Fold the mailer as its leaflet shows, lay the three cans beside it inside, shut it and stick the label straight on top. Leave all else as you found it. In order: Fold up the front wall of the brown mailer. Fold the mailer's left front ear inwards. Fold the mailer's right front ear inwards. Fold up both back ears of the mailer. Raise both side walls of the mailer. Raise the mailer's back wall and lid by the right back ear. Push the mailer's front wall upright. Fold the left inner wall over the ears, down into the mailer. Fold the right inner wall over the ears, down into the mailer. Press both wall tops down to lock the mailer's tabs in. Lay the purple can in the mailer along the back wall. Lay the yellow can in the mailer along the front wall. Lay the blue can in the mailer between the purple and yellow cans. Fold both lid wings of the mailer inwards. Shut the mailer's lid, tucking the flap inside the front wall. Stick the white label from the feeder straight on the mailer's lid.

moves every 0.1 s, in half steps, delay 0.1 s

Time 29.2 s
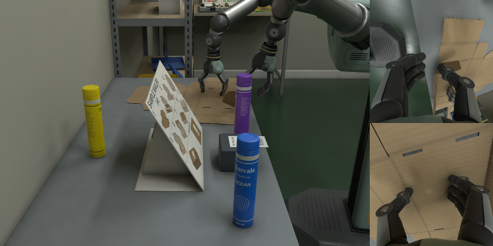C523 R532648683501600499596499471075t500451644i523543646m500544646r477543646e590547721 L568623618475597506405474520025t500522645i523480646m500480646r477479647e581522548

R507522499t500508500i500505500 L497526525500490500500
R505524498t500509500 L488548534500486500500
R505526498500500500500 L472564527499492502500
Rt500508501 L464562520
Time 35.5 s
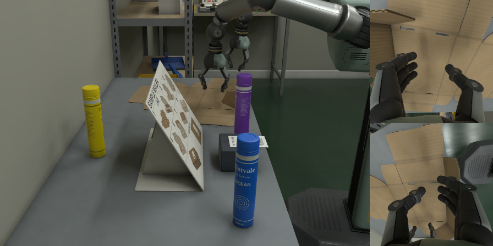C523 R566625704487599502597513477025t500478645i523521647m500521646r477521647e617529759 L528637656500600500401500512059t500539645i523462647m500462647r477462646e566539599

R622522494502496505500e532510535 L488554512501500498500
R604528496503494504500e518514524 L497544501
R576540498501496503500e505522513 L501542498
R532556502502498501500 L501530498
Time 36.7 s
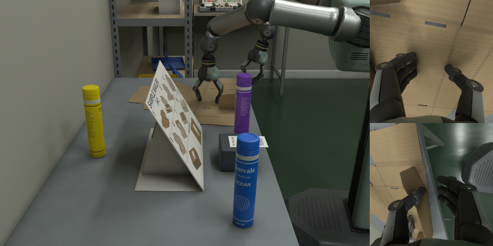C523 R575639699471596506594530482024t500479645i523521647m500521646r477521647e611537757 L525648659501600500401501512058t500538644i523461646m500462646r477461646e566546604

R468492445 Lt500505502r500502501
R472492438499498502500t500497501 Li500501501m500500501
R470492433t500494502 Lt500502501r500500501
R473494432t500491502 Lt500503500r500498501
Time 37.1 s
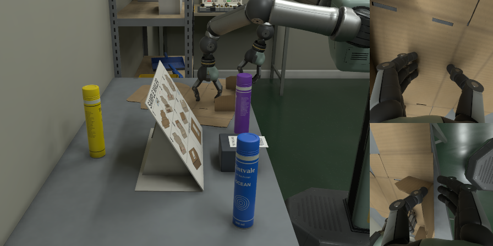C523 R570637690470595506593531481018t500485643i523521647m500521646r477521647e604536747 L524648658500600500401500511063t500545646i523465647m500464647r477465646e566546603

R475494431t500488503 Lt500495499i500499500m500499500r500499500
R488494465t500486503 Lt500486499i500502500m500502500r500501500
R504496515t500484503 Lt500478497i500505499m500505499r500504499
R515496552t500484503e532494550 Lt500478498
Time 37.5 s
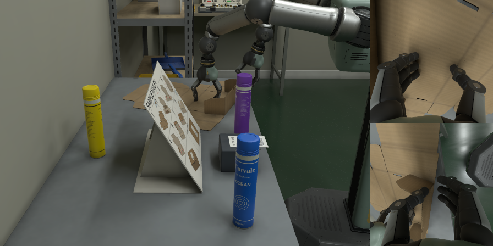C523 R568637682469595506593531482021t500482644i523521647m500521646r477521647e601536743 L524648658500600500401500512063t500547645i523467646m500466646r477467646e566546604

R527498566t500489502e541494559 L513526502t500482498i500503500
R532488559 Lt500488499i500500501m500501500r500500501
R537474548501500498500t500502500 Lt500493500i500498501m500499501r500498501
R539454530t500507499 Lt500496500i500497501m500497501r500496501
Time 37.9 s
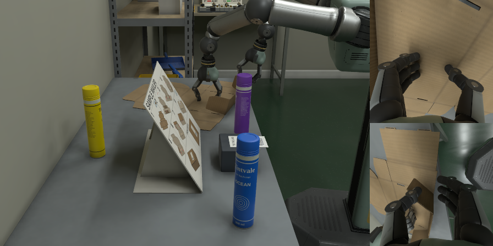C523 R572636693469595506593531482034t500470646i523521647m500521646r477521647e608535752 L524648658500600500401500512051t500537644i523469645m500468645r477469645e566546603

R538436509t500508499 Lt500498501i500496501m500496501r500495501
R528446502 Lt500500501i500496501
Rt500504499 Li500495501m500496501r500495501
R500496500 Lt500501501
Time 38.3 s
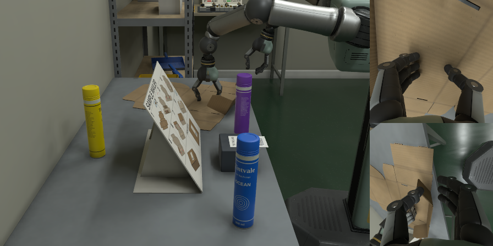C523 R580624697469595506593531482027t500476645i523521647m500521646r477521647e617528758 L524648658500600500401500512051t500537644i523468645m500468645r477468645e566546603

hold
Lt500502501m500495501r500495501
hold
Li500495501
R498502499 Lr500494501
hold
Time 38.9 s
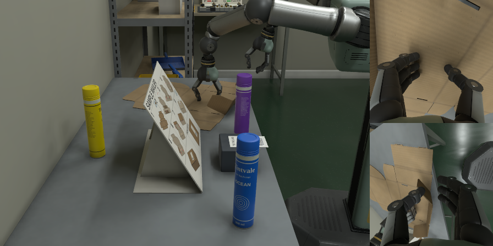C523 R580624697470595506593531482026t500478645i523521647m500521646r477521647e616528757 L524648658500600500401500511052t500537644i523468645m500467645r477468645e566546603

Lt500503501
hold
hold
R507500508499500497500t500497500i500503500m500502500r500502499 L507532499
R517500515t500494500i500506500m500506500r500506499 L504536502500500496500
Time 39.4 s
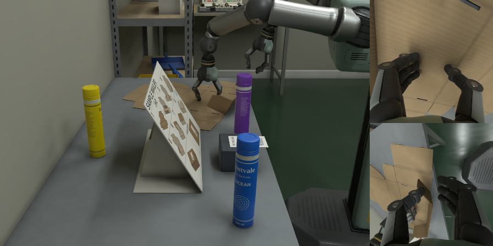C523 R581625697471595506594530482026t500477645i523521647m500521646r477521647e617528758 L524648658500600500401500511052t500536644i523467645m500466645r477467645e566546604

R522502519499502497500t500491500i500509500m500509500r500509500 L511538510500494496500
R517504519498502495500t500492500i500508500e520500518 L522538519499490497500
R517504519 L529538527500488496500
R519502520499500497500 L534536531500488496500
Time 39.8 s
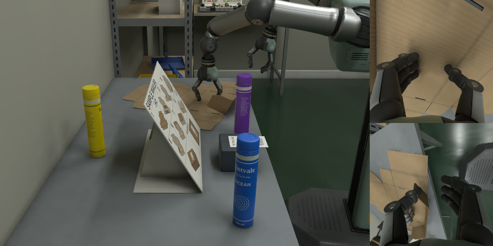C523 R585625701473596505594528481043t500469645i523530647m500529646r477529647e621528763 L525648660500600500400500504054t500538644i523467645m500466645r477466645e566547606

R521504521500502496500 L537536533502488496500
R519502520500502496500r500501500 L536536530500488496500
R520502518e523498517 L537536529500488496500
R520502518499500497500e524494514 L536536528500488496500
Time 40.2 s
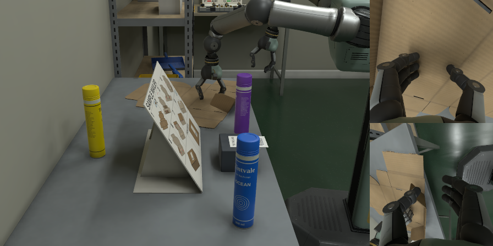C523 R589625705475597505595525480044t500468645i523531647m500530646r477530647e624529766 L528648665500600500400500496057t500542644i523468645m500467645r477466645e566548607

L529536518
R503500504
hold
hold
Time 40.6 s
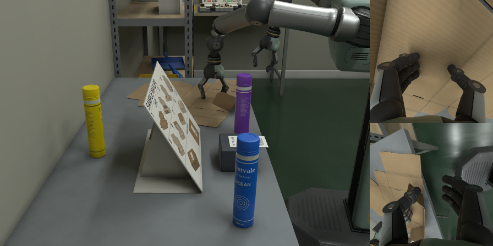C523 R591626707476597505595525480044t500468645i523531647m500530646r477530647e628529768 L531648668499600500400499491059t500544644i523468645m500468645r477467645e566549609

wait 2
R499500502
hold
R497500501
R497500501
hold
R500502496500502500500
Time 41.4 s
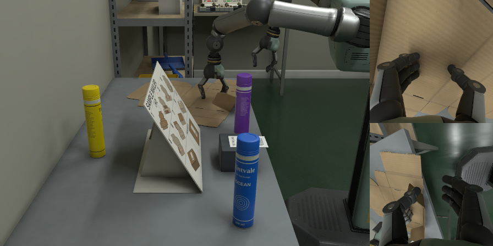C523 R591626707476597505595524480044t500468645i523531647m500530646r477530647e628529768 L531648668499600500400499491059t500544644i523468645m500468645r477467645e566548609

R494508471500512500500 L508538502
R488516446501520503500 L503538499
R477538451501518503500 L503538499
R465556475501512503500e443528457
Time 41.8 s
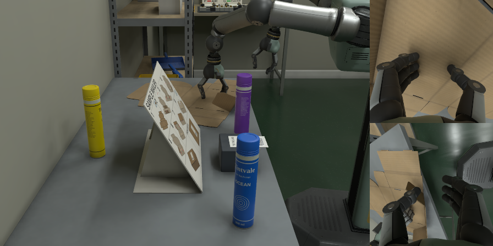C523 R590628700475597508592526471044t500468645i523531647m500530646r477530647e616528758 L530648668500600500400500491059t500542644i523466645m500466645r477465645e567549609

R458558496501508503500e460532472 L508538502500500496500
R453544500502502505500
R453520491501500507500
R455496479501500507500
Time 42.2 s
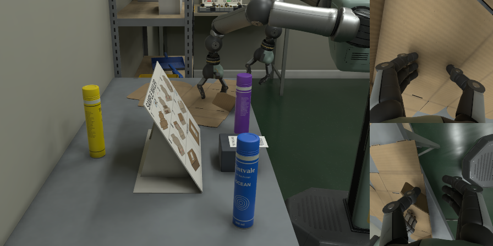C523 R581639698473596510590528467044t500468645i523531647m500530646r477530647e609534752 L530648668500600500400500491059t500541644i523465645m500465645r477464645e567549609

R458486467 L509538500
R462488460
R466494455
R469496452
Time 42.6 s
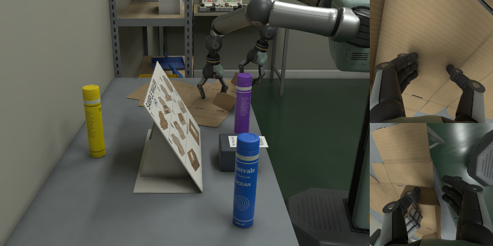C523 R572637690471595510589531467044t500468645i523531647m500530646r477530647e603533744 L530648668500600500400500491059t500541644i523465645m500464645r477464645e567549609

R475498450
R479500450
R485502451e478496448
R488502455
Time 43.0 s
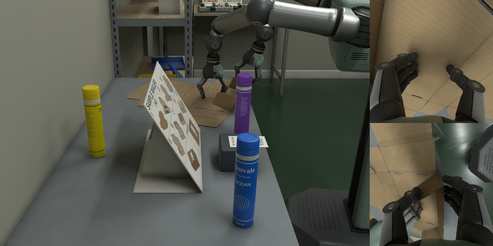C523 R567636679471595510589531467045t500468645i523531647m500530646r477530647e598533733 L530648667500600500400500491059t500541644i523465645m500464645r477464645e567549609

R491502472
hold
hold
hold
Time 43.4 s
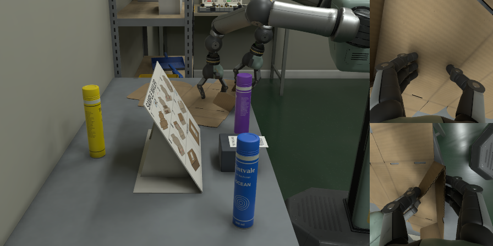C523 R566637674471595511589531467045t500468645i523531647m500530646r477530647e596533730 L530648667500600500400500491059t500541644i523465645m500464645r477464645e567549609

hold
hold
R502502501i500496500m500497500r500496500
R503502499i500495500m500495500r500495500
R503502499i500495500r500495500
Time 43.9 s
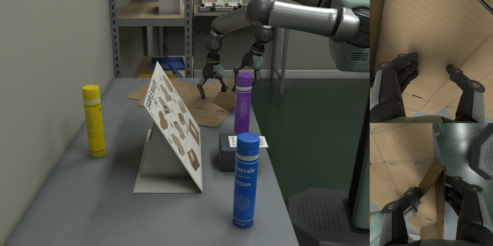C523 R566637674471595510589531467044t500467645i523529647m500529646r477529647e596533730 L530648667500600500400500491059t500541644i523465645m500464645r477464645e567549609

R503502499i500495500m500495500r500499500
R503502499i500495500m500501500
R503502499i500495500
R504502500t500501500i500499500m500499500r500499500
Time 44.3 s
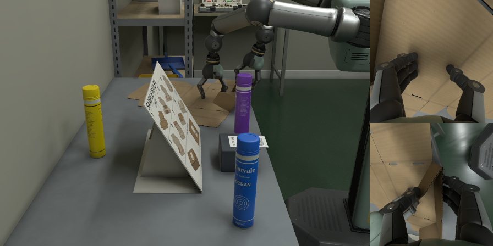C523 R567637674471595510589531467041t500467645i523524647m500526647r477527647e596533729 L530648667500600500400500491059t500541644i523465645m500464645r477464645e567549609

R505502498t500513497i500495498m500492498r500492498
R504504497t500525492i500488496m500486496r500486496
R503504499t500528490i500486495m500486496r500485495
R503502499t500515495i500490497m500492498r500492498 L507530499
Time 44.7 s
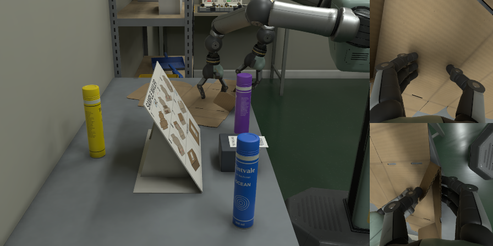C523 R568638673471595510589531467020t500480642i523518645m500518644r477518645e596533729 L530648667500600500400500491059t500541644i523465645m500464645r477464645e567549609

R503500499t500509498i500488497m500490498r500491498 L504524500
R505500498i500489497m500492499r500491498 L504516500
R504502500500498500500t500505500i500489497m500492499r500491498 L504510500
R503502512500494500500t500509498i500489497m500492498r500491498 L505508504501496498500
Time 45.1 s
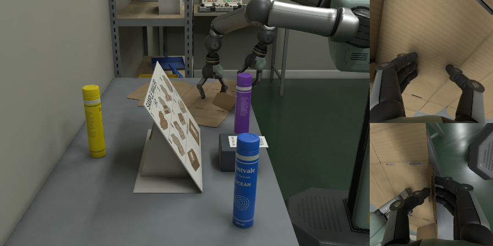C523 R569638673471595510589531468005t500488640i523511644m500511644r477511643e596533729 L529648667501600500400501491059t500540644i523464646m500463646r477462646e567549609

R502500523500488500500t500512495i500489496m500491497r500491497 L506510510501490498500
R501502531500486500500t500516493i500487495m500490496r500490496 L508510511499488497500
R501502531500486500500t500517492i500486494m500489495r500489495 L508510511499488497500
R501502531502486501500t500519492i500484494m500487495r500487495 L509510509499488497500
